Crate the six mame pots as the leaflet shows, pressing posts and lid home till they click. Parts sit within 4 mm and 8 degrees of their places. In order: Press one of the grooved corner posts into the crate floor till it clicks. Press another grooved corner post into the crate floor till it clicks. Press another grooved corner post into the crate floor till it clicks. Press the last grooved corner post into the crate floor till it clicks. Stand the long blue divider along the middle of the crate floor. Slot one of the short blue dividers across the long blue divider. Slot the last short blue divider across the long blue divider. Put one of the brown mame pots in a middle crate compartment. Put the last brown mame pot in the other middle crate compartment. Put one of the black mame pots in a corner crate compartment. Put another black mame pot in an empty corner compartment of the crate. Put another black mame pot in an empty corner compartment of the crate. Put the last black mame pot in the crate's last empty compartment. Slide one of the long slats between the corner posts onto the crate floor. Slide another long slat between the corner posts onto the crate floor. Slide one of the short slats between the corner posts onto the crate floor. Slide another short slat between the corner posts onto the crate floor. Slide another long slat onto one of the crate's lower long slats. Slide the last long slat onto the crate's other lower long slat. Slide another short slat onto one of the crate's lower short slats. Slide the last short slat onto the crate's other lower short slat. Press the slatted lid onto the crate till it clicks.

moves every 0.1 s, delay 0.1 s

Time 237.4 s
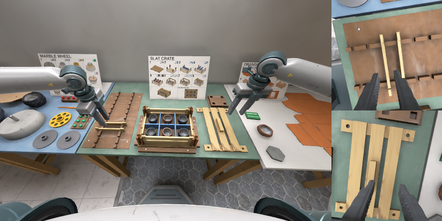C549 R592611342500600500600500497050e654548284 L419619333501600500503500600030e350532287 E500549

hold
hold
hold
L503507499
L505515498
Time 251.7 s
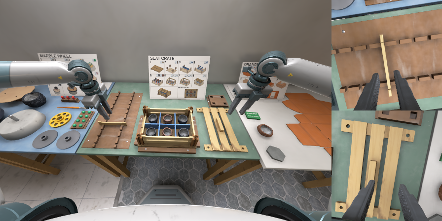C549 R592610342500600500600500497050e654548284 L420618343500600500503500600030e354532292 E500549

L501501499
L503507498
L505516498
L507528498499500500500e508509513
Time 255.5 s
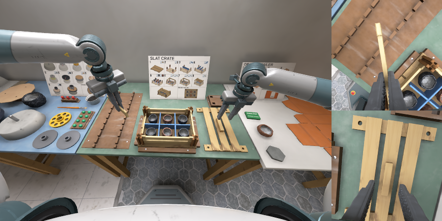C549 R581620341499600500600501497050e650552290 L445597337500600500570500571007e366519304 E500549

L524500492500524500500
L523501492500524500500
L523502492500524500500
L523503493500524499500
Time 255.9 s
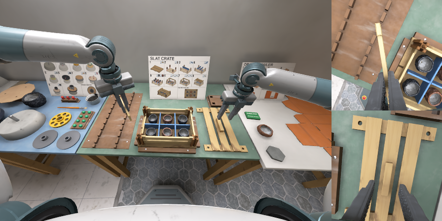C549 R581620341499600500600501497050e650552290 L452598335500600499587500550007e372518308 E500549

L524504493500524499500
L524506492500524499500
L524509492500524500500e520502516
L523513492500523500500
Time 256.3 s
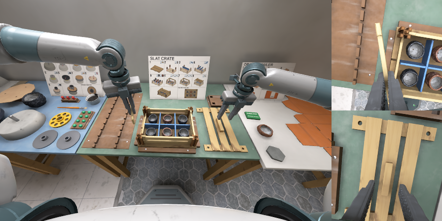C549 R581620341499600500600501497050e650552290 L460600333500600499597500525007e378519313 E500549

L521521493500521500500
L518529494500519499500
L512531496501513499500
L506528497
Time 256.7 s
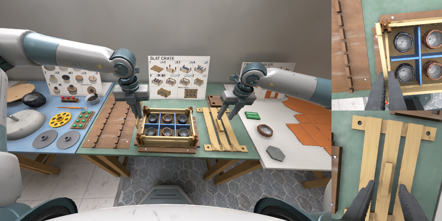C549 R581620341499600500600501497050e649552290 L467607331500600499600500501007e384522319 E500549

L501518498
hold
L499502499500500500500
hold
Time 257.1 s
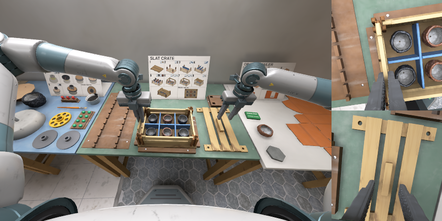C549 R581620341499600500600501497050e650552290 L468613331501600500600499497007e385526321 E500549

hold
L499502498503500501500
L499504497506500501500
L499506497506500501500
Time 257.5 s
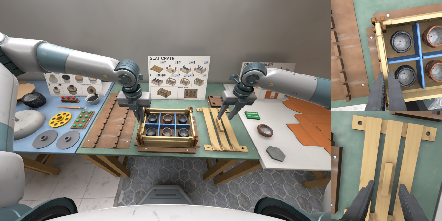C549 R581620341499600500600501497050e650552290 L468613330500600501600500497007e386527321 E500549

L499507498505500500500
L499506497
L499504497
L499502497498500500500
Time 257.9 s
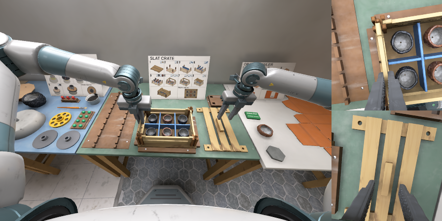C549 R581620341499600500600501497050e650552290 L468615330499600506600501497007e386527322 E500549

L499502498496500500500
L499503499494500500500e501502501
L499505499495500500500
L499508499
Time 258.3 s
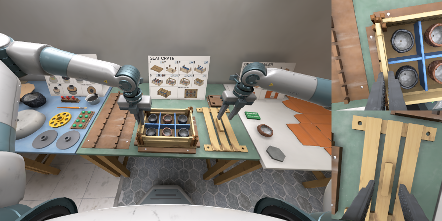C549 R581620341499600500600501497050e650552290 L468616330499600502600501497007e386528322 E500549

L499511500
L499515500
L499518500
L499517499
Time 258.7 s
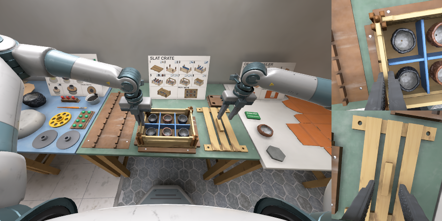C549 R581620341499600500600501497050e650552290 L468620330499600500600501497007e387530322 E500549

L499514500500500500500
L499509499
L499506499
hold
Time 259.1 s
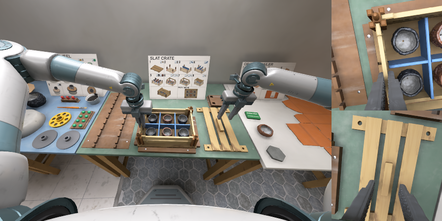C549 R581620341499600500600501497050e650552290 L468625330499600500600501497007e387533323 E500549

hold
hold
R499510500
R499522500
R499536499500500499500
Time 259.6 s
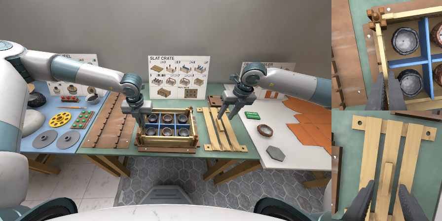C549 R581620341499600500600501497050e650553290 L468625330499600500600501497007e387534324 E500549

R499544499
R499541499e496516503
R499532500e497510503
R499519500e498506502
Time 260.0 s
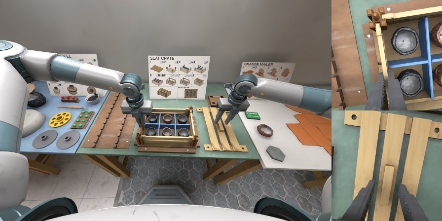C549 R581633341500600500600500497050e649558291 L468625330499600500600501497007e387534323 E500549

R499509499
hold
hold
hold
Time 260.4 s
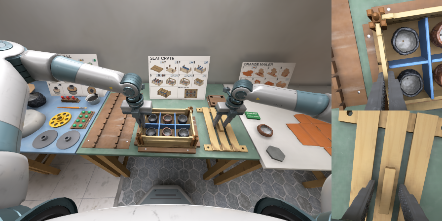C549 R581638341500600500600500497050e648560291 L468625330499600500600501497007e387534323 E500549

R499499500500500500460 L499503499500500500510
R499499500500500500460 L499503499500500500506
R499499500500500499460
R499498499500500499481
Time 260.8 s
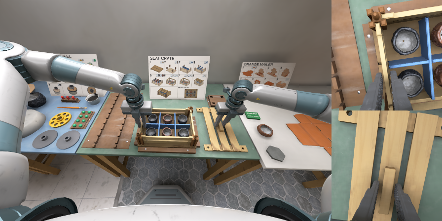C549 R581638341500600500600500497020e648560291 L468626330499600500600501497013e387534324 E500549

hold
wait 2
R500499499
L499499499
R501499499
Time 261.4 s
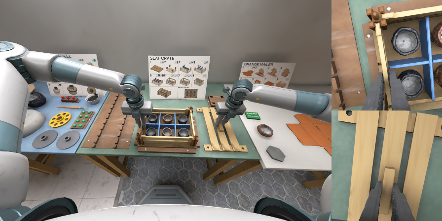C549 R581638341501600500600499497020e648560291 L468626330499600500600501497013e387534323 E500549

hold
hold
L499499499
hold
hold
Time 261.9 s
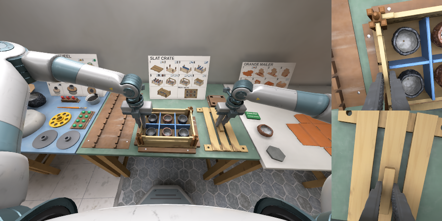C549 R581638341500600500600500497020e648560291 L468626330499600500600501497013e387534323 E500549

R499487499 L499488499
R498473499 L499476499
R495454499501501500500 L497458499e495473492
R492441498500504500500 L492447499e490467487
R485433498500508500500 L479444502e477467478
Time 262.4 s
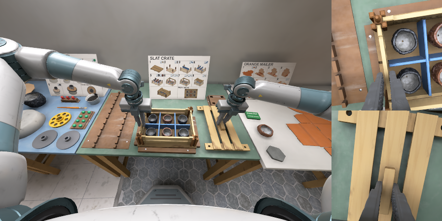C549 R581632340501600500600499497020e649557291 L467620330499600500600501497013e386530322 E500549

R478431497500512500500 L465448504
R469436497500517500500 L449462507
R461443496500521500500 L438475508
R457454496500523500500e473476532 L432489509500500500500e448508456
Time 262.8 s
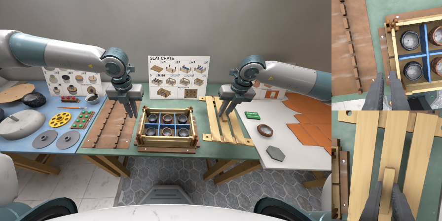C549 R575611340500600500599500485020e646549295 L458603332500600500600500497013e376521313 E500549

R455464495500524500500e471478533 L431500509e451513456
R455474495500525500500e469481532 L437513508500500500500e458519461
R456481495500525500500 L446521507e468521469
R456486495500525500500 L462526504
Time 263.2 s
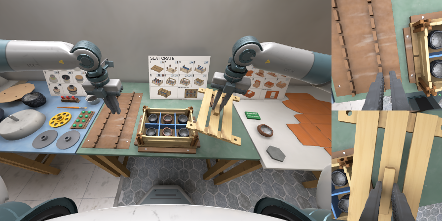C549 R561598339501600500591499459020e638541306 L437601335501600500600499497013e360525299 E500549

R456490496500525500500 L478525502
R456494495500525501500 L491517500
R456496495500525501500
R456498495501525501500
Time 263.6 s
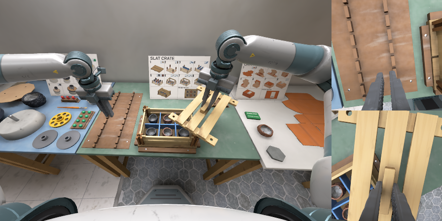C549 R547595338501600500575499434020e627538315 L427610336500600499600500497013e355531293 E500549

R456499495501525500500
R456500495500525500500e461491523
R456501496500525500500 L500499499
R456502496500525501500
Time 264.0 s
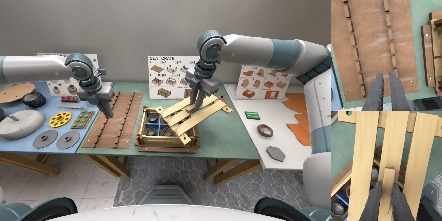C549 R532595337501600500554499416020e614535323 L427610336500600500600500497013e355531293 E500549

R456503495501525501500
R456505495501525501500
R457508495500525500500
R458513495500524500500
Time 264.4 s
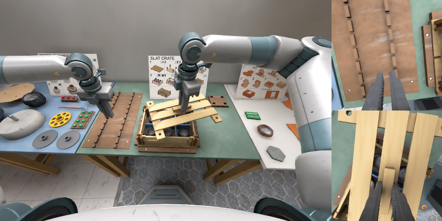C549 R518596335501600500527500404020e601533330 L427610336500600500600500497013e355531293 E500549

R462517496500522501500
R471521496501516501500
R483522497501510501500
R492516498
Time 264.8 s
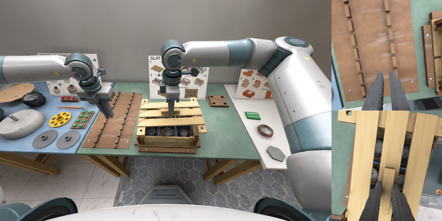C549 R505601334501600499502499400020e589535334 L427610336500600500600500497013e355531293 E500549

R497508498500502500500
hold
hold
hold
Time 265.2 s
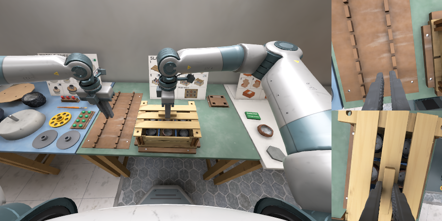C549 R502606334501600500498500400020e587538335 L427610336500600500600500497013e355531293 E500549

hold
hold
R502498499
R503498499 L503499499
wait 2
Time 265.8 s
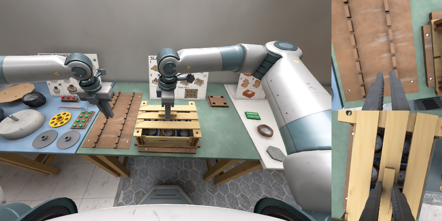C549 R503606334501600500498500400020e587538335 L427610336500600500600500497013e355531293 E500549

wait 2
R501499499
R500501499500500501500
R500504498
R500505498
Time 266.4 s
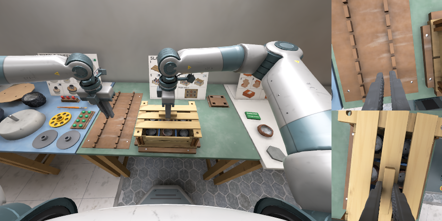C549 R503606334501600500498500400020e587538335 L428610336500600500600500497013e355531294 E500549

R501506498500500501500
R501506499
R501506499
R501506499
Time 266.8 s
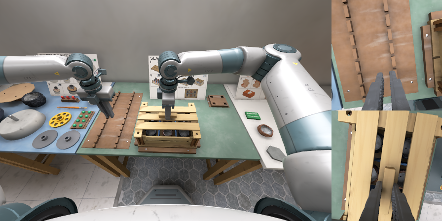C549 R503608334500600499498499400020e588540335 L428610336500600500600500497013e355531294 E500549

R501506499
R500506499
R500506499
R500506499
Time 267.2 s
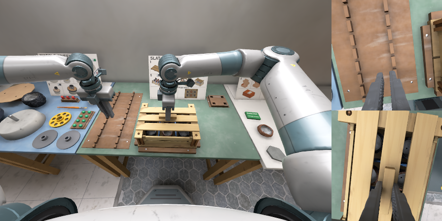C549 R503611334500600500498500400020e588541335 L428610336500600500600500497013e355531294 E500549

R501507498
R500506499
R500508499
R500511499
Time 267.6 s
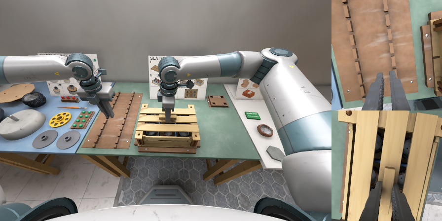C549 R503612334500600500498500400020e587542335 L428610336500600500600500497013e355531294 E500549

R500513499
R501515499 L501499500
R500499500 L500500500
R500499499 L500500500
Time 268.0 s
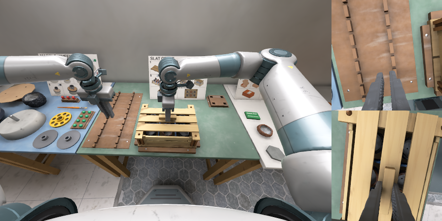C549 R503613335500600500498500400020e587543336 L428610337500600500600500497013e355531295 E500549

hold
hold
hold
hold
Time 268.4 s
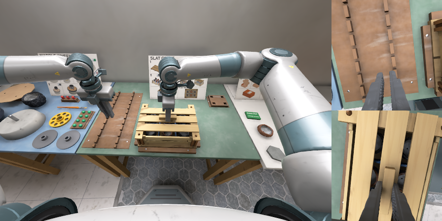C549 R503612334500600500498500400020e587542335 L428610336500600500600500497013e355531294 E500549

hold
hold
L501499499
hold
hold
R500500499500500500525
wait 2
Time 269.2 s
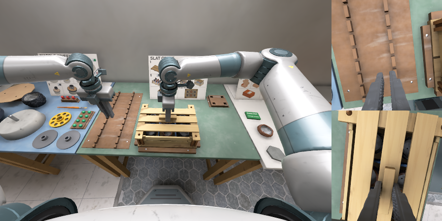C549 R503612334500600500498500400038e587542335 L428610336500600500600500497013e355531294 E500549

R501499499
R501493499
R502484499
R505470499
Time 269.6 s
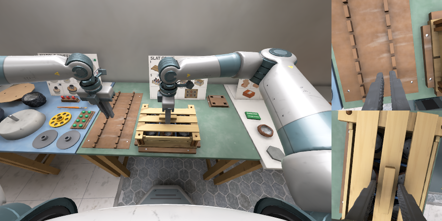C549 R503612334500600500498500400045e587542335 L428610336500600500600500497013e355531294 E500549

R512458499
R524453499
R539456499
R552465500
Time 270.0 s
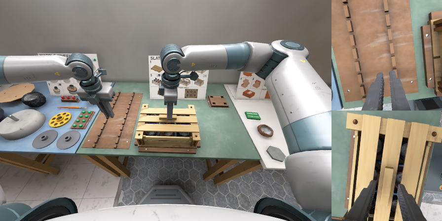C549 R506601334500600500498500400045e591536334 L428610336500600500600500497013e355531294 E500549

R561477500
R565487501e558497472
R567494500
R565498500
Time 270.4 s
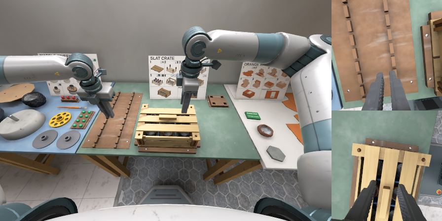C549 R523592335500600500498500400045e608532327 L428610336500600500600500497013e355531294 E500549

R561500500
R552502500
R541504500
R527504499
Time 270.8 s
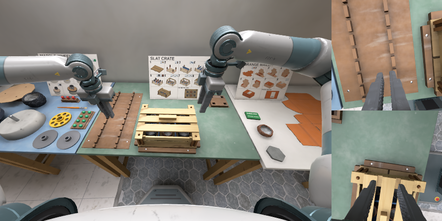C549 R543592335499600500498500400045e625534316 L428611336500600500600500497013e355531294 E500549

R514502499
hold
hold
hold
